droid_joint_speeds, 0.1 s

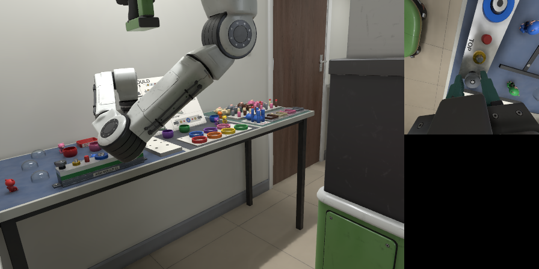R joints -82 50 74 112 -55 -115 -141, 692 167 877, 0 0 -100, 82 57 0, 36. Torso joints 408. Base. Camera -287 469 1171, 82 -50 -27, -53 -85 -7

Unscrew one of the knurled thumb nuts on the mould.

[-0.03, 0.23, 0.19, -0.03, -0.21, 0.19, 0.25, 0.62, -0.001, 0.000, 0.000, 0.00]
